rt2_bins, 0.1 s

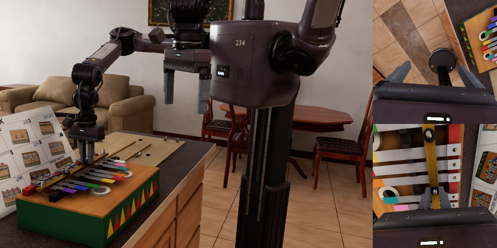R 515 -272 143, 0 0 -100, 54 -84 0, 18. L 477 186 411, 0 0 -100, 0 -100 0, 110. Base. Camera 956 774 548, -62 -75 -24, -78 63 5

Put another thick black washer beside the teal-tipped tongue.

0 128 128 128 128 128 128 191 128 128 128 128 128 128 0 128 128 128
